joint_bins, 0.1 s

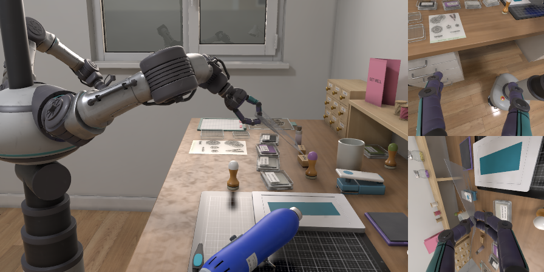R joints 142 58 44 108 -115 -78 -90, 407 -345 965, 56 -50 -66, -49 45 -75, 0, tips 0 -4 95, 8 3 95, -8 4 95. L joints 159 39 -10 106 19 -45 -14, 345 236 913, 30 -64 -71, -91 -42 0, 83, tips 0 50 96, 8 -49 97, -8 -49 97. Torso joints 214. Camera -267 -919 1176, 63 72 -28, 75 -66 0

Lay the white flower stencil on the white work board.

127 136 127 113 127 137 110 0 128 128 128 128 128 128 128 128 128 128 128 128 128 128 128 128 255 128 128 128 128 128 128 128 128 128 128
